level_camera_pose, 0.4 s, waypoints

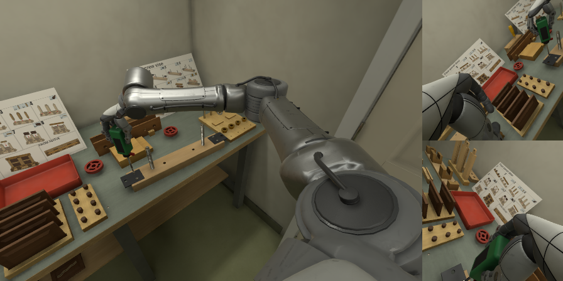R -308 451 535, -2 100 -5, -95 0 31, 36, tips 14 24 133, 27 75 136, 7 77 135, -13 71 131. L -519 359 152, 0 100 0, 35 0 -94, 8, tips 17 -33 123, 18 -68 123, 6 -47 80, -11 -43 71. Base. Head -41 40. Camera 1476, 0 65 76, 100 0 0
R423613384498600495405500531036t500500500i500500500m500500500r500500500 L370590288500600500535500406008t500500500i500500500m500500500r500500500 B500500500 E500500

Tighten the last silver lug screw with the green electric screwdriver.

R423615384498600495405500531021t497534488i496479493m499488497r501497498 E501500
